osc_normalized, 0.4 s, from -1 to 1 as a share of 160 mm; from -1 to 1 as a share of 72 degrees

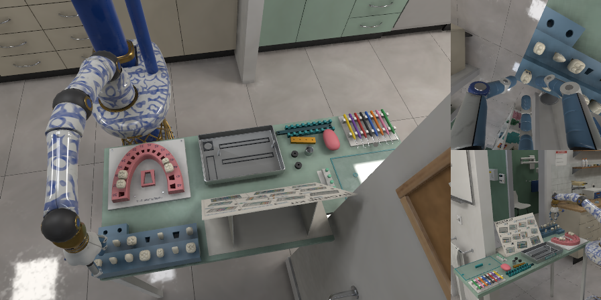R 713 -76 121, 11 -8 -99, 16 99 -6, 36, tips 0 -27 146, 22 13 146, -22 13 146. Base. Camera 944 253 1030, -48 11 -87, 21 98 0

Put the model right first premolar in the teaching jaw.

[0.002, -0.007, -0.146, 0.000, 0.000, 0.000, 0.49, 0.000, 0.000, 0.000, 0.000, 0.000, 0.000, 0.000, 0.000, 0.000, 0.000, 0.000, 0.000]
